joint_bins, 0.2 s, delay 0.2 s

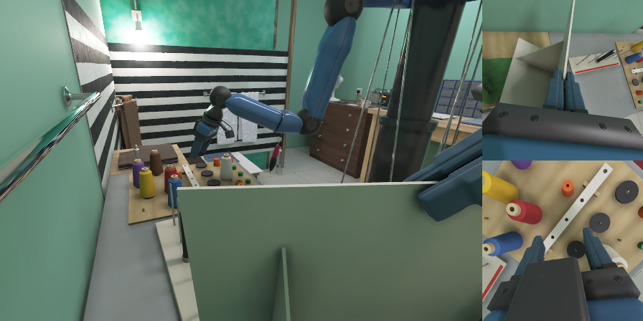R joints 42 6 106 -10 -89 22, 401 -558 149, 17 -38 -91, -92 -40 0, 64. L joints 5 39 85 40 -95 147, 710 133 353, 41 -60 -69, -70 -69 18, 7. Torso joints 760. Base. Camera 937 132 443, -70 -62 -36, -67 74 2

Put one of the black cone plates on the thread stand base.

162 127 115 163 149 60 174 128 128 128 128 128 128 0 128 128 128 128
